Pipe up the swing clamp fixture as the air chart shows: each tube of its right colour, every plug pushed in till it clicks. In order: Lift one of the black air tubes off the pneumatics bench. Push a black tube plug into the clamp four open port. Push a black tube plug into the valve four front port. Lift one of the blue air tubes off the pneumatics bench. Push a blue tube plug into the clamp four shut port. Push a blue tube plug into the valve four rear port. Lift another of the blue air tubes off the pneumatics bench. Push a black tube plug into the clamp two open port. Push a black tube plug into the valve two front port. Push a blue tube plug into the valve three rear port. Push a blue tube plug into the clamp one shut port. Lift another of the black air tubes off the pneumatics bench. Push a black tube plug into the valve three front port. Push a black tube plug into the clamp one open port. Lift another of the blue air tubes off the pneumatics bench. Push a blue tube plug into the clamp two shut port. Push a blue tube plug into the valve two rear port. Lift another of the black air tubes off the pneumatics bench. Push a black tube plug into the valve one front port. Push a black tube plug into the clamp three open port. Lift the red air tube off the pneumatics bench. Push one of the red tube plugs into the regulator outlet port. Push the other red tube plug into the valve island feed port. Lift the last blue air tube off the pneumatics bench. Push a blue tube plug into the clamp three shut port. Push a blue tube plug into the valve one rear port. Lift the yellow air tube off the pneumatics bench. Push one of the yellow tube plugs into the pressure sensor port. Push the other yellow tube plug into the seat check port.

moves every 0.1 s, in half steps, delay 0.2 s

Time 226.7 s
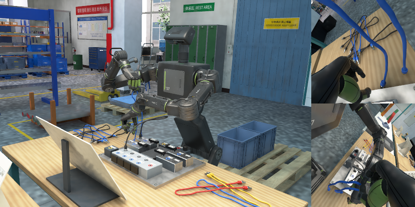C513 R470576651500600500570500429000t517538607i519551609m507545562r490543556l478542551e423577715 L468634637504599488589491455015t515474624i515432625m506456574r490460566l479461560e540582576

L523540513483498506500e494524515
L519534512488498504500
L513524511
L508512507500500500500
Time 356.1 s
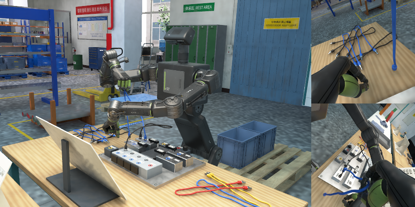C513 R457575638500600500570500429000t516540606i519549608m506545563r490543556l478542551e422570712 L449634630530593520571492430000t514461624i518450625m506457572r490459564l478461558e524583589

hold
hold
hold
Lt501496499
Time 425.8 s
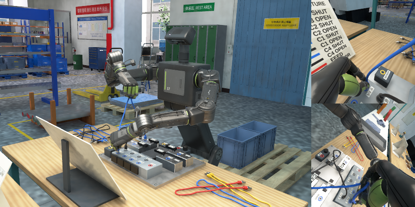C513 R471575589500600500570500429000t516540606i520549608m506545563r490543556l478542551e438561669 L458627573489580558599501517000t516460625i516445627m506456565r491460558l479460553e559581569

L506528507m500499498r499499498
L506532507r499499499l500499499
L506532507m500499499
Lr500498499l500499499
hold
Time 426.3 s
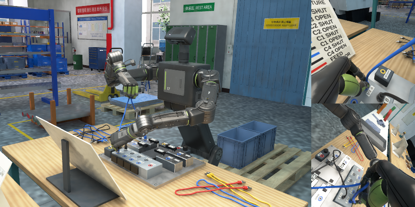C513 R471575589500600500570500429000t516540606i520549608m506545563r490543556l478542551e438561669 L458628573489580558599501517000t516460625i516445627m506455563r490458556l478459551e559582569

hold
L505518508t505460476i509543472m500500501r500500501l500500501
L505510508t502480490i504523489m500501505r500502503l500500503
L503506508t500505498i500495499m500501509r500501505l501502506
L503502508t499514500i498486500m500499507r500501505
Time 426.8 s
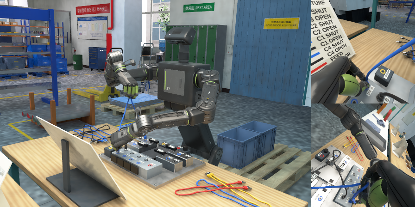C513 R471575589500600500570500429000t516540606i520549608m506545563r490543556l478542551e438561669 L458628573489581558599501517000t516460624i516444627m506456564r490458557l478458552e559582569

L503498508t499516500i498487498m500500502l500501503
L503492503t499512501i498488498m500500502r500500502l500500502
L505482487t500504500i500497499m500500502r500500502
R503500503 L507474471t500499501i500501501r500500502l500500502
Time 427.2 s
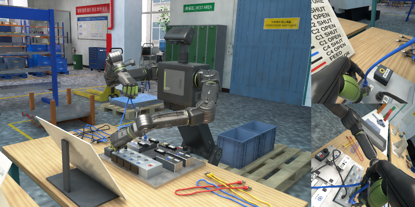C513 R470575589500600500570500429000t516540606i520549608m506545563r490543556l478542551e438561669 L459628573491581558599500516016t515475624i515431625m506456571r490459562l478460557e560581568

R523512496 L514464458494504500500m500500502r500500502
R545528490 L521452450488510498500t500499500
R563542486 L531440448484514498500m500501501r500501501l501501501
R573556483 L537432448481516499500r500501501e499452487
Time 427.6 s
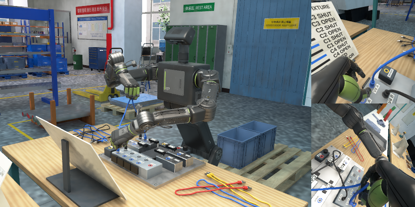C513 R475578588500600500570500429000t516540606i520549608m506545563r490543556l478542551e440563668 L462621564493583555599500513015t515474625i515432626m506456574r490459565l478460559e560577567

R576564482 L539428449479518498500r500501501
R573570483 L540428451479518498500
R566568485 L538434457481516499500
R556564488 L534440462483514500500
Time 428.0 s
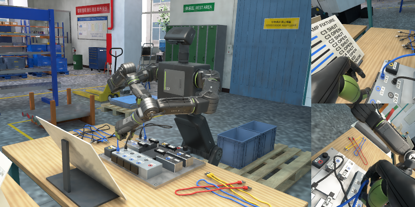C513 R491592583500600501570501429000t516540606i520549608m506545563r490543556l478542551e446570663 L470607552500591542600500500015t515474624i515432626m506457574r490460566l479461560e561567565

R545552490 L529448468486512499500
R535540492e516512491 L525458475489510500500
R520522497t501499500i500501498m500500502r500499502l500499501e506500496 L513476488494506500500
Rt500489501i498516500m500499504r500499504l501497503
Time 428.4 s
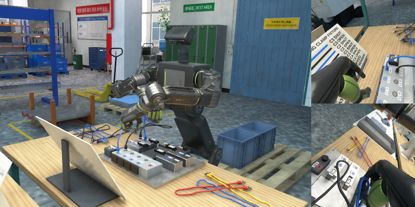C513 R502605580500600500570501429000t516540606i519549608m506545563r490543556l478542551e451576660 L477595543503595531600500490015t515474624i515432626m506457574r490460566l479461560e562561564

Rt500481501i497525500m500499509r500497507l501498507 L500498506
Rt499480502i497523500m500499505r500498507
Rt500486502m500500506l500500504
Rt500494500m500500504
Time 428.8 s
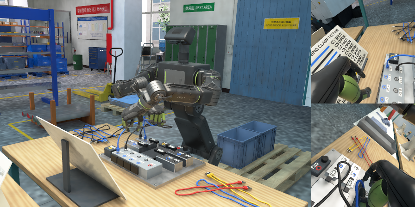C513 R502605580500600500570500429020t516523607i517572608m507544570r490540563l479539557e451576660 L477595543503595531600500490015t515474624i515432626m506457574r490460566l479461560e562560564

Rt501499499i500501500r500500502l500500501
R500494504
R500478504e498480495
R499458504e491458495
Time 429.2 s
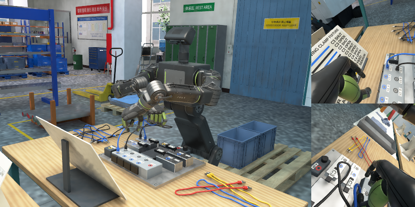C513 R502605580500600500570500429027t516518607i516576607m506544574r490540566l479539559e451575660 L478595543503595531600500490015t515474624i515432626m506457574r490460566l479461560e562560564

R492440510e488452498
R485428518e486456503
R480424524
R480430524
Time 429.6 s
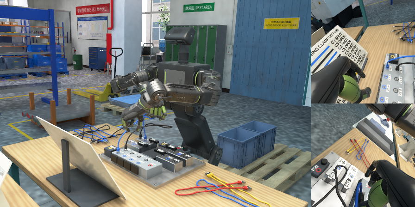C513 R500591581500600500570500429027t515518607i516576607m506544574r490540566l479539559e448566660 L477595543503595531600500490015t515474624i515432626m506457574r490460566l479461560e562560564

R489456517t501499500
R497482507
hold
hold
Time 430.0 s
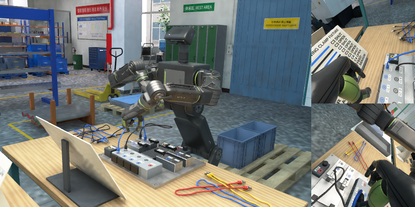C513 R498584584500600500570500429027t516518607i516576607m506544574r490540566l479539559e445562661 L478595543503595531600500490015t515474624i515432626m506457574r490460566l479461560e562560564

hold
hold
hold
R500498504 L498496506
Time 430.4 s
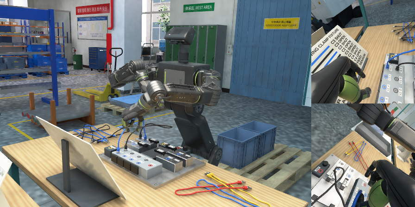C513 R498584584500600500570500429027t516518607i516576607m506544574r490540566l479539559e446562661 L477595543503595531600500490015t515474624i515432626m506457574r490460566l479461560e562560564

hold
hold
hold
R505504498t499491508i499507508
R511510494t499492506i499506506
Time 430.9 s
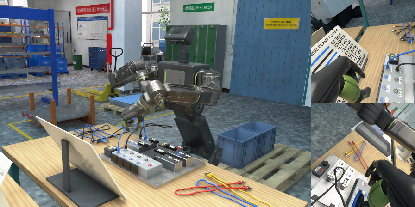C513 R498584584500600500570500429027t516518607i516576607m506544574r490540566l479539559e446562661 L477595543503595531600500490015t515474624i515432626m506457574r490460566l479461560e562560564

R515508489t499489511i499511514
R515502489t500491512i500506511
R512496492t501496509e510490491
R508490497t500499504i500501502e504480495
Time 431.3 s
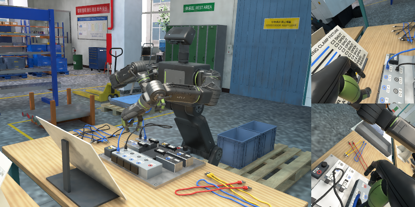C513 R501586581500600500570500429047t515505620i515589623m506544574r490540566l479539559e448562659 L477595543503595531600500490015t515474624i515432626m506457574r490460566l479461560e562560564

R504474500e501466498
R501462503e501456498 Le493502502
R499456504t500499500e499454502
R500458504e506464496
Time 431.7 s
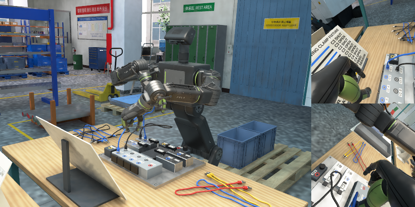C513 R502581580500600500570500429048t515504624i515590625m506544574r490540566l479539559e448555659 L477595543503595531600500490015t515474624i515432626m506457574r490460566l479461560e562560564

R500470504t501499500e506480496 Le497494501
hold
L501494503
hold
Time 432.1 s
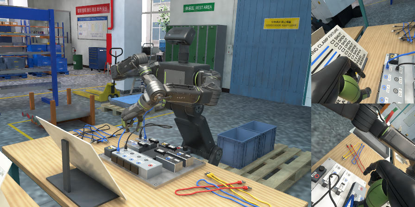C513 R502575580500600500570500429049t514503624i515590625m506544574r490540566l479539559e449550659 L477595543503595531600500490015t515474624i515432626m506457574r490460566l479461560e562559564

R499494502t501500500
R497470503e504468500
R493444508t501502499i500497496e501444509
R473436526500504500500t502508493i501488483e488446521
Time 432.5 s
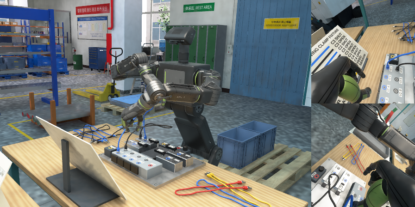C513 R502573580500600500570500429049t515503624i515590625m506544574r490540566l479539559e449547659 L477595543503595531600500490015t515474624i515432626m506457574r490460566l479461560e562560564

R453440550500506500500t501512484i501489484e464468542
R439456569500508500500t500510485i501491489e448488557
R433470579500508500500t500509489i501491497e445494564
R430486582503508499500t501510496i502489499e444504573
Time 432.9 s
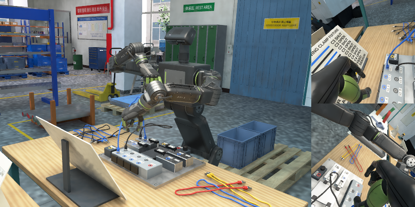C513 R493561589500600499568500426030t516516610i516577608m506544574r490540566l479539559e441539668 L477595543503595531600500490015t515474624i515432626m506457574r490460566l479461560e562559564

R431490583503508499500t501506499i501495500e449506577
R434494582502510501500t500502500i500496500
R434496582500510500500i500499500
R433500584500508500500t499499499i500496499m500500499r500501499l500500499
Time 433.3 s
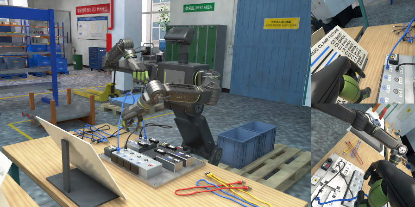C513 R478559606500600500562500422017t517523607i517567608m506544574r490540566l479539559e430540686 L477595543503595531600500490015t515474624i515432626m506457574r490460566l479461560e562560564

R433504585502508501500t500504500i500499500m499500500r500501500l500500501
R433506584502508501500l500500501
R435510584502508501500t501504500m500500501e481518593
R437514585500510500500t500500499i500498499l500500499e488518598
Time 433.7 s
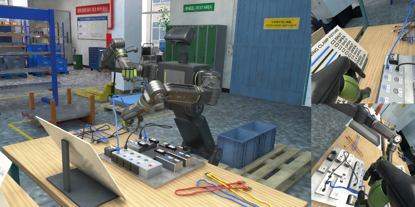C513 R463560624500600500557500418014t517526607i517565608m506543574r490541566l478539560e422545705 L477595543503595531600500490015t515474624i515432626m506457574r490460566l479461560e562560564

R438518583500510500500t501501500i500501500l501500500e495522597
R438522583503508499500t500501500i500501500e502524595
R440524582503508499500
R442528583502508501500
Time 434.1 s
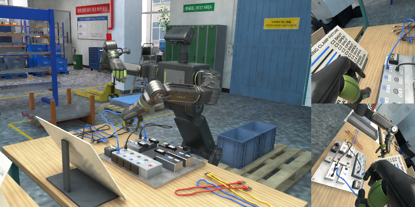C513 R449564642500600500551500414012t517528606i518566607m506543574r490541566l479539560e421549728 L477595543503595531600500490015t515474624i515432626m506457574r490460566l479461560e562560564

R443530581500510500500
R443530581500510500500
R443530581502508501500
R443532581502508501500
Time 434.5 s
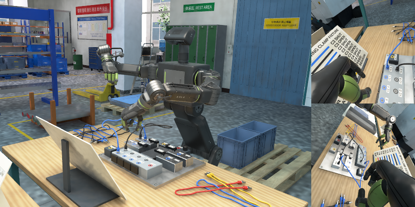C513 R436571660500600499545499410012t517528606i518566607m506543574r490541566l479539560e426554748 L477595543503595531600500490015t515474624i515432626m506457574r490460566l479461560e562560564

R444534579500510500500
R444534579500510500500
R444536579502508501500
R444538577502508501500
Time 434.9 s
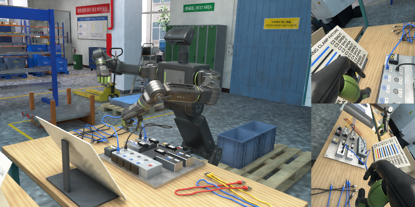C513 R423578678500600500538499408012t517528606i518566607m506543574r490541566l479539560e435556765 L477595543503595531600500490015t515474624i515432626m506457574r490460566l479461560e562560564

R444542573502510501500
R443548570500510500500
R444552568499508502500
R444554566501508503500
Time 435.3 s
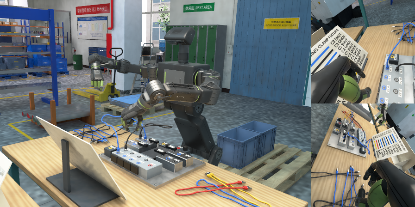C513 R410588694501600500532500405012t517528606i518566607m506543574r490541566l479539560e443554774 L477595543503595531600500490015t515474624i515432626m506457574r490460566l479461560e561560564

R445556564502510501500
R446560561500510500500
R445564558499510502500
R448566557501510503500
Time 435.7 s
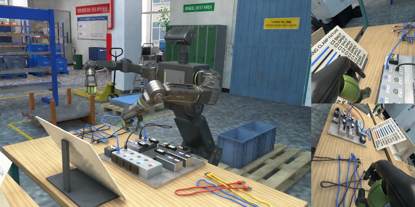C513 R397601708501600500525500403012t517528606i518566607m506543574r490541566l479539560e446553777 L477595543503595531600500490015t515474624i515432626m506457574r490460566l479461560e561560564

R449566553502508501500
R453560548502508501500
R458552542499508502500
R467540535
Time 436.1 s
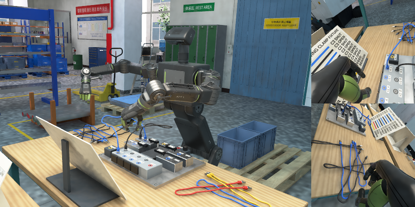C513 R386616720501600500519500402012t517528606i518566607m506543574r490541566l479539560e443555775 L477595543503595531600500490015t515474624i515432626m506457574r490460566l479461560e561560564

R477530525502502501500
R490516513502502501500
hold
R502496501
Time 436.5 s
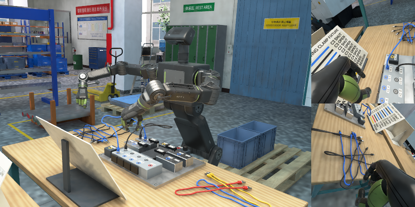C513 R380623726500600500517500401012t517528606i518566607m506543574r490541566l479539560e441557772 L477595543503595531600500490015t515474624i515432626m506457574r490460566l479461560e562560564

hold
R504500500500502500500
R510520502500516500500
R518540505500530500500
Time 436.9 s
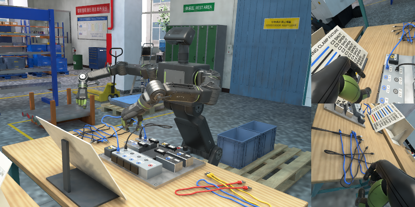C513 R380624726500600500516500401012t517528606i518566607m506543574r490541566l479539560e441557772 L477595543503595531600500490015t515474624i515432626m506457574r490460566l479461560e562560564

R524550505500536500500
R524552505500538500500
R524550505499538502500
R522550504499536502500
